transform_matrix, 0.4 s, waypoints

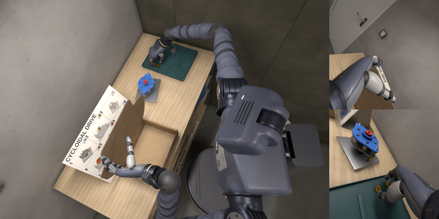R 430 -639 50, 4 2 -100, 94 34 5, 17, tips 15 24 124, 15 69 125, 7 44 74, -10 40 66, -22 39 60. L 491 6 448, 54 -84 -5, -80 -53 27, 96, tips 15 12 123, 21 -106 124, 4 -106 125, -13 -107 122, -28 -104 102. Base. Camera 232 179 1198, 11 -39 -91, -99 -3 -11
right matrix: -0.342 0.939 0.042 0.430 0.940 0.342 0.017 -0.639 0.002 0.046 -0.999 0.050; gripper: 0.017; thumb: 0.015 0.024 0.124; index: 0.015 0.069 0.125; middle: 0.007 0.044 0.074; ring: -0.010 0.040 0.066; little: -0.022 0.039 0.060
left matrix: 0.255 -0.804 0.537 0.491 0.101 -0.530 -0.842 0.006 0.962 0.269 -0.054 0.448; gripper: 0.096; thumb: 0.015 0.012 0.123; index: 0.021 -0.106 0.124; middle: 0.004 -0.106 0.125; ring: -0.013 -0.107 0.122; little: -0.028 -0.104 0.102
base: 0.000 0.000 0.000

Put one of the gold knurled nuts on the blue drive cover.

right matrix: -0.341 0.939 0.037 0.429 0.940 0.341 0.009 -0.641 -0.004 0.038 -0.999 0.019; thumb: 0.015 0.024 0.125; little: -0.021 0.039 0.060
left matrix: 0.255 -0.804 0.537 0.491 0.101 -0.531 -0.842 0.007 0.962 0.269 -0.054 0.448
